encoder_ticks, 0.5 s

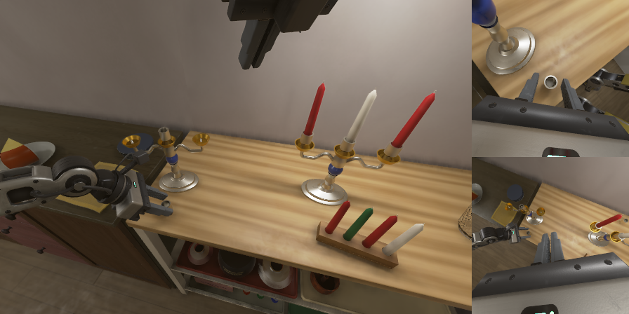R joints 128 33 -85 114 -80 85 64, 399 -50 405, 52 19 -83, 34 -94 0, 5. L joints 72 61 -95 112 -96 41 -18, 428 157 45, 23 -51 -83, -91 -41 0, 45. Torso joints 375. Base. Head -5 43. Camera 123 -7 480, 73 -6 -68, -8 -100 0
3508,2428,1084,3342,1138,3015,2779,5,2867,2745,962,3325,955,2514,1840,45,375,0,0,2048,1994,2534

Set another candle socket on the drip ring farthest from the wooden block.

3508,2428,1084,3342,1138,3015,2779,7,2846,2730,956,3308,936,2495,1843,45,375,0,0,2048,1994,2533
